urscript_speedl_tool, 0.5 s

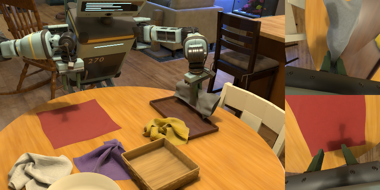R -292 573 1142, 1 100 -1, -86 0 -50, 50. L 297 612 1204, 20 97 10, -85 22 -48, 11. Base. Camera 717, 2 47 88, 100 -5 0

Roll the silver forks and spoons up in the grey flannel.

speedl(in_tool([0.000, 0.000, 0.000, 0.00, 0.00, 0.00]), a=5) # right
rq_move(140) # right
speedl(in_tool([-0.093, 0.100, -0.052, -0.38, 0.00, -0.02]), a=5) # left
rq_move(236) # left
set_base([0.000, 0.000, 0.000])
